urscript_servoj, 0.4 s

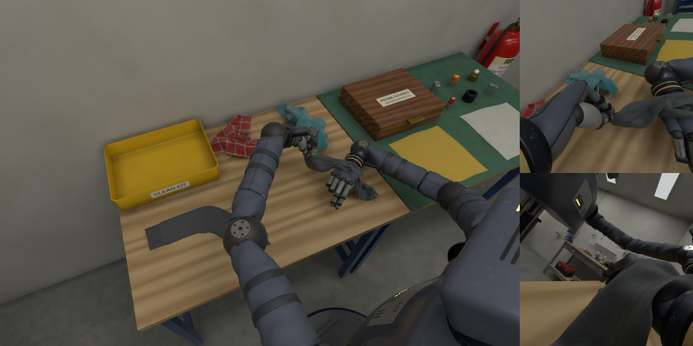R joints 29 43 -34 78 140 -96 -93, 415 -181 60, -29 74 -61, -22 56 80, 10, tips 15 35 124, 23 59 125, 6 59 125, -10 40 66, -22 39 60. L joints 83 -7 -84 45 104 -50 1, 598 -212 119, -30 -29 -91, -64 77 -3, 0, tips 14 -39 125, 23 -49 125, 4 -42 122, -10 -43 56, -22 -42 51. Torso joints 652. Base. Camera 163 277 875, 49 -33 -81, -58 -82 -1
servoj([0.5115, 0.7572, -0.5879, 1.3696, 2.4400, -1.6817, -1.6251]) # right
rq_move(229) # right
set_thumb([0.015, 0.035, 0.124]) # right
set_index([0.023, 0.059, 0.125]) # right
set_middle([0.006, 0.059, 0.125]) # right
set_ring([-0.010, 0.040, 0.066]) # right
set_little([-0.022, 0.039, 0.060]) # right
servoj([1.4409, -0.1246, -1.4684, 0.7822, 1.8201, -0.8787, 0.0134]) # left
rq_move(255) # left
set_thumb([0.014, -0.039, 0.125]) # left
set_index([0.023, -0.049, 0.125]) # left
set_middle([0.004, -0.042, 0.122]) # left
set_ring([-0.010, -0.043, 0.056]) # left
set_little([-0.022, -0.042, 0.051]) # left
set_torso([0.652])
set_base([0.000, 0.000, 0.0000])

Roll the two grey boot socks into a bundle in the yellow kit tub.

servoj([0.5042, 0.7623, -0.5845, 1.3783, 2.4429, -1.6806, -1.6248]) # right
set_thumb([0.015, 0.035, 0.125]) # right
set_index([0.023, 0.060, 0.126]) # right
set_middle([0.006, 0.060, 0.125]) # right
set_ring([-0.011, 0.040, 0.066]) # right
set_little([-0.021, 0.038, 0.059]) # right
servoj([1.4284, -0.1235, -1.4699, 0.7836, 1.8129, -0.8694, 0.0092]) # left
set_thumb([0.017, -0.062, 0.116]) # left
set_index([0.020, -0.038, 0.121]) # left
set_middle([0.005, -0.037, 0.120]) # left
set_ring([-0.011, -0.042, 0.056]) # left
set_base([0.000, 0.000, 0.0002])
